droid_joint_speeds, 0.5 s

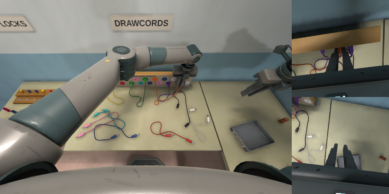R joints 111 89 -112 128 -98 80 -140, 451 -484 207, 21 0 -98, 0 -100 0, 20. L joints 78 -16 -97 54 -103 78 -107, 625 -220 56, 10 0 -100, 0 -100 0, 12. Torso joints 796. Base. Head 0 56. Camera 125 -4 663, 56 0 -83, 0 -100 0

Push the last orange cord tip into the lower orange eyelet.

[0.00, -0.01, 0.00, -0.01, 0.00, -0.01, 0.00, 0.84, -0.01, -0.08, 0.02, -0.26, 0.03, -0.02, -0.19, 1.00, 0.000, 0.000, 0.000, 0.000, 0.00, 0.00]
